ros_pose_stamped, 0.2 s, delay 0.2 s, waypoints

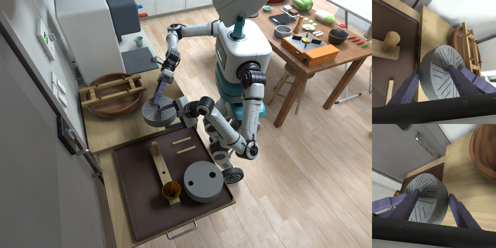R 511 175 127, 45 72 -52, 21 -66 -72, 76. L 470 287 128, 65 -40 -65, 30 -65 70, 76. Base. Camera 460 989 938, -8 -63 -78, -99 14 0
right_pose: {position: {x: 0.5110, y: 0.1751, z: 0.1268}, orientation: {x: -0.873, y: 0.000, z: -0.260, w: 0.412}}
right_gripper: {position: 0.0763}
left_pose: {position: {x: 0.4700, y: 0.2871, z: 0.1280}, orientation: {x: 0.866, y: 0.274, z: 0.272, w: 0.318}}
left_gripper: {position: 0.0765}
base: {forward: 0.0000, left: 0.0000, turn_left: 0.000}

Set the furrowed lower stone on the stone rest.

right_pose: {position: {x: 0.5551, y: 0.1287, z: 0.1568}, orientation: {x: -0.872, y: 0.019, z: -0.286, w: 0.397}}
right_gripper: {position: 0.0674}
left_pose: {position: {x: 0.5312, y: 0.2182, z: 0.1580}, orientation: {x: 0.879, y: 0.212, z: 0.262, w: 0.337}}
left_gripper: {position: 0.0681}
base: {forward: 0.0003, left: 0.0000, turn_left: 0.001}
